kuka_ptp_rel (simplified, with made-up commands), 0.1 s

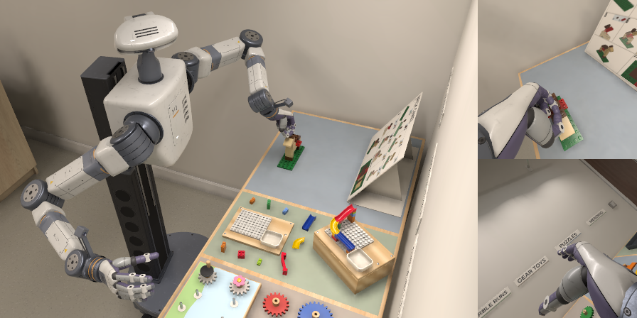R joints -61 17 65 123 6 25 130, 252 -556 328, 93 35 9, 30 -87 39, 96, tips 15 -12 123, 21 106 124, 4 106 125, -13 107 122, -28 104 102. L joints 79 63 -100 134 40 -95 156, 453 280 124, 33 -22 -92, -29 -95 12, 0, tips 18 -39 106, 20 -50 106, 6 -44 72, -10 -40 64, -22 -39 58. Torso joints 673. Base. Camera 649 -1125 1206, -21 73 -64, 97 25 -4

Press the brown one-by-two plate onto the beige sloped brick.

L: PTP_REL {A1 -0.13, A2 -0.03, A3 -0.06, A4 -0.02, A5 -0.14, A6 0.05, A7 0.08}
L: SET_thumb({thumb_x 0.1, thumb_y -1.4, thumb_z -1.1})
L: SET_index({index_x 0.2, index_y 1.3, index_z -0.9})
L: SET_middle({middle_x 0.0, middle_y 0.0, middle_z -1.1})
L: SET_ring({ring_x 0.0, ring_y 0.0, ring_z -0.9})
